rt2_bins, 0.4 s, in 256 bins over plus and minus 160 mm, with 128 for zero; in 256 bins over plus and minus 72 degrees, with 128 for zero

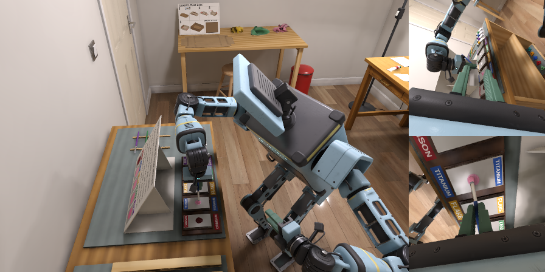R 504 -84 94, -9 -17 -98, 87 -49 0, 8. L 416 231 192, -13 -97 -21, -12 22 -97, 28. Base. Camera 887 565 972, -42 -65 -63, -83 55 -1

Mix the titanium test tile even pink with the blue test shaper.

0 127 115 128 128 128 128 243 128 128 128 128 128 128 190 128 128 128
